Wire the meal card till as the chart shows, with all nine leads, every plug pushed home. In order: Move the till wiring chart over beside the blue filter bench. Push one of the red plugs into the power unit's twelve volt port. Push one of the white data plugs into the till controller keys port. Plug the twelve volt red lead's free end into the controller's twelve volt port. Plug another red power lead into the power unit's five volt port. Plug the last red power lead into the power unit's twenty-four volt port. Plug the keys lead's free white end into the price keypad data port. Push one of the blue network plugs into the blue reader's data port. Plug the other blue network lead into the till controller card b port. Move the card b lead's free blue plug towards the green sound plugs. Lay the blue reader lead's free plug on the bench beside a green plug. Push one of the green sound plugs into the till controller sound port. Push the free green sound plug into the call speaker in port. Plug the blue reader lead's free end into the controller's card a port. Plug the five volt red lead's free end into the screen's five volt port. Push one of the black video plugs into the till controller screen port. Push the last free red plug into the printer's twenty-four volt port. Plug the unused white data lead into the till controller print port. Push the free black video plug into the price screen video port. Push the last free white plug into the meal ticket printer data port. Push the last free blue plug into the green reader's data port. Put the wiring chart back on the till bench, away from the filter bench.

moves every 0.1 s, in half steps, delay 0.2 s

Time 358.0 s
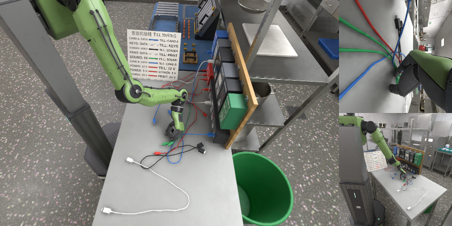C551 R509696366441572463556503417011t515529624i515568626m506544574r490540566e468620373

Ri500496500
Ri500496500
Ri501495499
R499500503
R497490503498500501500
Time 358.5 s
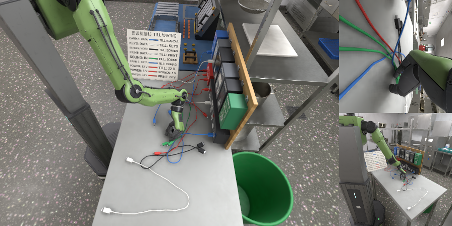C551 R509696366441572463556503417010t515529624i515565626m506544574r490540566e468620373

R499476503496498500500i500499500
R501466502496498500500i499502500
R502460504496496500500t500497500i499505500
R511458511499490498500
R519468514i500504500
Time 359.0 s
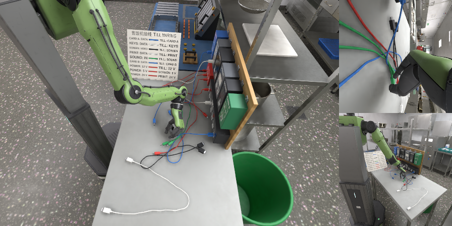C551 R509689367442571460558501418010t515529624i515563625m506544574r490540566e468619370

R515498509500504504500
R510520504499512509500
R506518504
R501506502
hold
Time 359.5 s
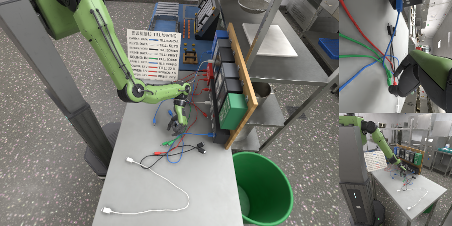C551 R512688369439569461556503417014t515527624i515567625m506544574r490540566e471619374

hold
hold
R502510488502494499500t500501500
R504520479504488500500t501502500i500499500
R503526481506492500500t501510498i501491498m500500498r500500498
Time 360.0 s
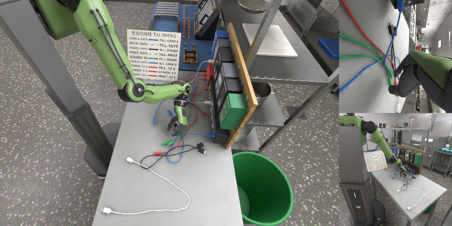C551 R512689368440570460558503419014t515527624i515567625m506544574r490540566e471619373

R500528494506498498500t500501500i500500501m500499500r500500499
R500524500506500498500t501509498i501492498m500500499r500500499
R500516500t499497501i499502501m500500501r500500501
R498510496t500505499i500494498m500500499r500500501
R498506490t501512496i502487496m500500497r500500497
